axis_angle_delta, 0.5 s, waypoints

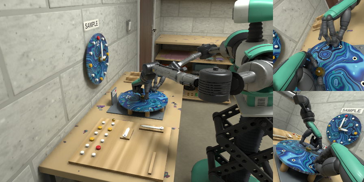R 513 14 58, 24 60 -76, 63 51 59, 0, tips 15 43 123, 22 50 126, 4 49 125, -13 51 122, -29 90 109. L 552 120 51, -1 1 -100, -65 76 1, 18, tips 17 -24 106, 17 -69 108, 6 -44 68, -10 -41 59, -22 -40 54. Base. Camera 349 1050 528, 23 -88 -42, -97 -25 0

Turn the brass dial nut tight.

right position: 0.0 0.0 -0.6; rotation: -0.25 0.95 -0.19 0.6; thumb: 0.0 0.5 -0.2; index: -0.1 -0.7 -0.3; middle: 0.0 -0.2 -0.1; ring: 0.0 -0.1 0.0; little: 0.1 0.0 0.0
left position: 0.1 0.0 0.0; rotation: 0.00 -0.01 1.00 52.6; gripper: 1.8; thumb: 0.0 0.0 0.0; index: 0.0 0.0 0.0; middle: 0.0 0.0 0.7; ring: 0.0 0.1 0.6; little: 0.0 0.1 0.4
base: 0.0 0.0 0.0
